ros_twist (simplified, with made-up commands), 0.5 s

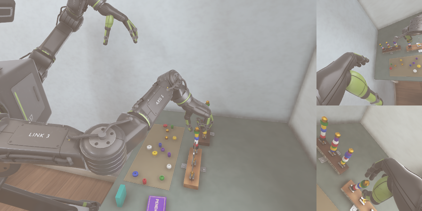R 660 -110 143, 1 -1 -100, 98 -18 1, 32, tips 12 21 124, 23 68 126, 6 68 125, -10 40 65, -21 39 59. L 424 141 438, 0 0 -100, -100 0 0, 96, tips 15 12 123, 21 -106 124, 4 -106 125, -13 -107 122, -28 -104 102. Base. Camera 394 -632 544, 19 86 -47, 97 -24 -4

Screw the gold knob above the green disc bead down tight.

right_twist: {linear: {x: 0.001, y: 0.000, z: -0.001}, angular: {x: 0.00, y: 0.00, z: 0.00}}
right_gripper: {position: 0.025}
right_thumb: {thumb_x: 0.006, thumb_y: 0.013, thumb_z: 0.002}
right_index: {index_x: 0.000, index_y: -0.003, index_z: 0.000}
right_middle: {middle_x: 0.000, middle_y: -0.003, middle_z: 0.000}
right_ring: {ring_x: 0.000, ring_y: 0.000, ring_z: 0.002}
right_little: {little_x: 0.000, little_y: 0.000, little_z: 0.000}
left_twist: {linear: {x: 0.001, y: 0.001, z: 0.000}, angular: {x: 0.00, y: 0.00, z: 0.00}}
left_gripper: {position: 0.096}
left_thumb: {thumb_x: 0.000, thumb_y: 0.000, thumb_z: 0.000}
left_index: {index_x: 0.000, index_y: 0.000, index_z: 0.000}
left_middle: {middle_x: 0.000, middle_y: 0.000, middle_z: 0.000}
left_ring: {ring_x: 0.000, ring_y: 0.000, ring_z: 0.000}
left_little: {little_x: 0.000, little_y: 0.000, little_z: 0.000}
cmd_vel: {linear: {x: 0.000, y: 0.000}, angular: {z: 0.000}}
